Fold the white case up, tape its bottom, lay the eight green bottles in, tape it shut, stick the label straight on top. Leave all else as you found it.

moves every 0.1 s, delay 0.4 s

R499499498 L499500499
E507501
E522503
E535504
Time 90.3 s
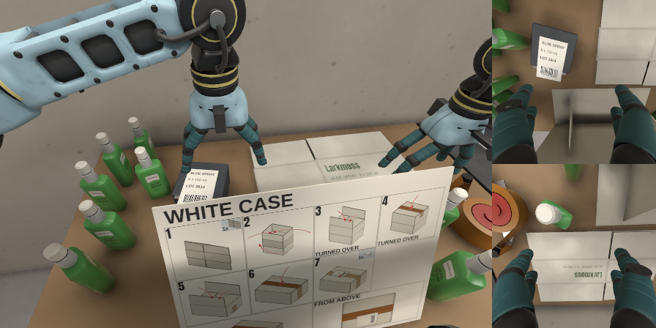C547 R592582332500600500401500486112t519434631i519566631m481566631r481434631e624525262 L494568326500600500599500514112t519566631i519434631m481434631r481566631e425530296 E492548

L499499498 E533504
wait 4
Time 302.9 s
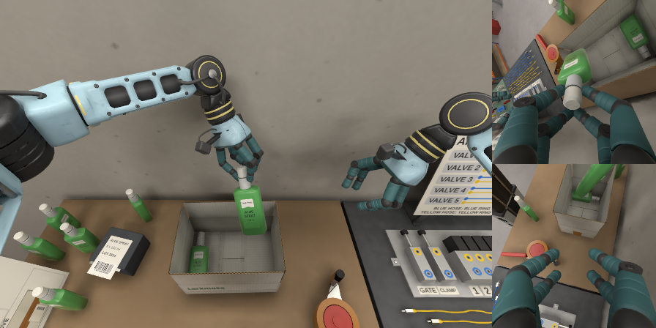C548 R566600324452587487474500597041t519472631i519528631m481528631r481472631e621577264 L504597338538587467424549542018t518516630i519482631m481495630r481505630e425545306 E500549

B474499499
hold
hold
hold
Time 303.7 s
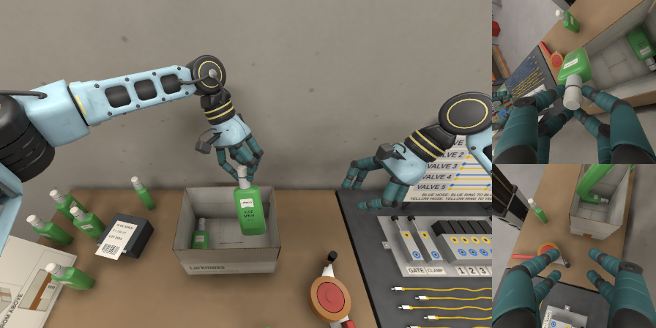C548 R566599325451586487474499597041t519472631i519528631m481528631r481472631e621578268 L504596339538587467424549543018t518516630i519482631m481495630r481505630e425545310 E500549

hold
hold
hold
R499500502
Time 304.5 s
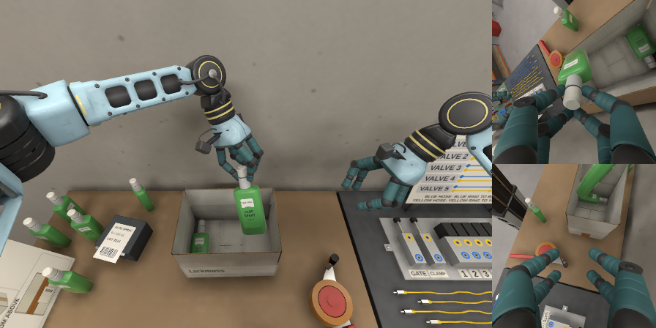C548 R566600324451586487474500597041t519472631i519528631m481528631r481472631e621577264 L504597338538587467424549542018t518516630i519482631m481495630r481505630e425545306 E500549

L496552495i499533481
L497560497i499533481
L500562497i499533481
L502562494i499533481
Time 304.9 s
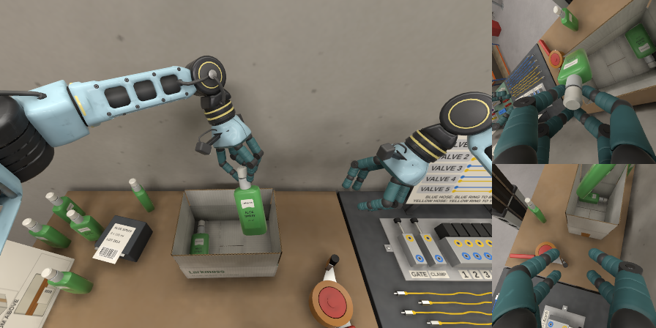C548 R566599324451586487474500597041t519472631i519528631m481528631r481472631e621577265 L504599337537587467424549543018t518517630i519483630m481495630r481505630e424546307 E500549

L505562492i499533481
L506562490i499533481
L508558489i499533480
L510552488i499533480
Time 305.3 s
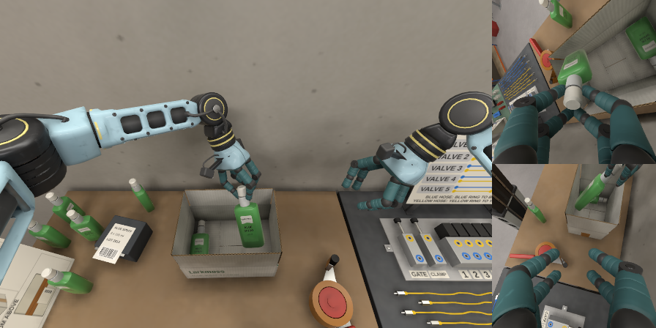C548 R566600324451586487474500597041t519472631i519528631m481528631r481472631e621577264 L504620336538586466424549542018t518517630i519483630m481495630r481505630e426556306 E500549

L510542489i498533480
L507532491i498533481
L505523500503495497500i498533480
L505517511506490493500i498533480
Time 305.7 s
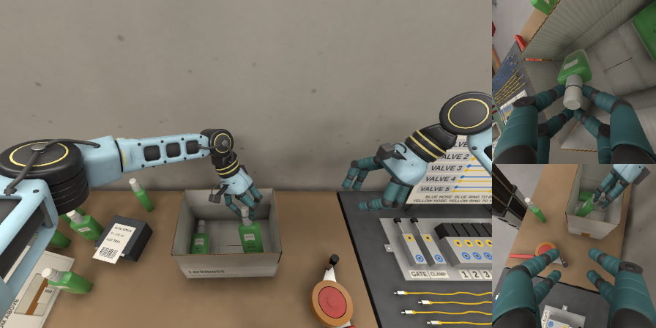C548 R566600324452586487474500597041t519472631i519528631m481528631r481472631e621577264 L507641333537586466424549542018t518517630i519483630m481495630r481505630e431567306 E500549

L505515519510484490500i498533480
L504515520513480488500t501481493i498533481
L504518517516476489500i498533481
L504519514517474490500i498532481
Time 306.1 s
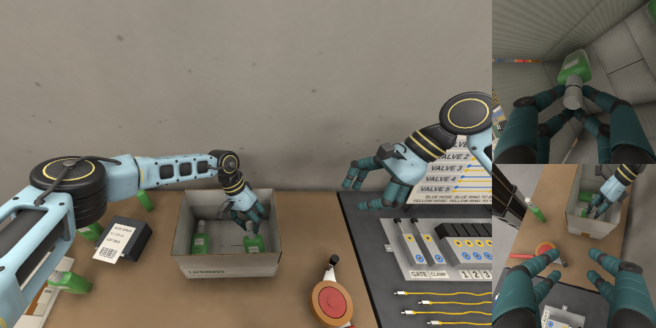C548 R566600324451586487474500597041t519472631i519528631m481528631r481472631e621577264 L510652332540586469424550541018t518517630i519483630m481495630r481505630e433572305 E500549

L504518510516475492500t500480491i498532481
L502517507514478494500i498531482
L502516505512480495500i498530482e503501501
R499500499 L503519504507483498500i498530482e506514495
